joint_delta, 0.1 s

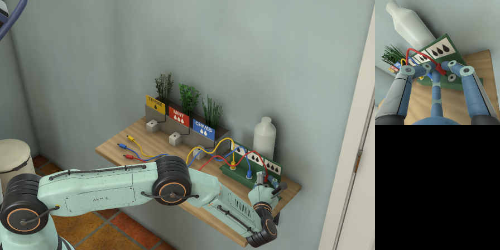R joints 22 73 59 102 78 20, 721 -49 82, 63 78 -7, 25 -28 -93, 11, tips 0 -13 146, 14 10 147, -10 3 143. Torso joints 292. Base. Camera -115 -1028 1290, 38 69 -62, 87 -49 0

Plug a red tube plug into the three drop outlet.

R495518475513503504489t500508496i485490491m509498496 B500500500
